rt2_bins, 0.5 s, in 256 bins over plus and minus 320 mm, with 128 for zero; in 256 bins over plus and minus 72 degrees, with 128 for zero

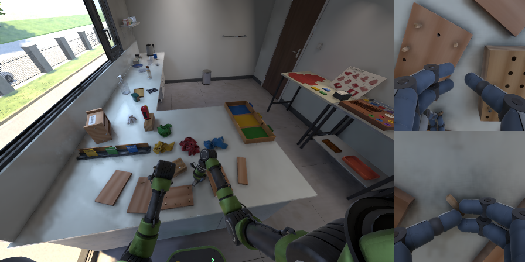R 513 -66 830, 4 1 -100, 66 -75 2, 0, tips 0 -6 129, 12 8 131, -12 4 130. L 486 124 935, 0 0 -100, 92 40 0, 13, tips 0 15 145, 12 -15 147, -12 -14 147. Base. Head -6 43. Camera 116 -8 1665, 72 -7 -69, -10 -99 0

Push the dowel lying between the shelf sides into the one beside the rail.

0 128 128 132 129 126 127 255 128 127 128 128 128 128 128 128 128 128 128 128 128 128 128 229 128 128 128 128 128 128 128 128 128 128 128 128 128 128
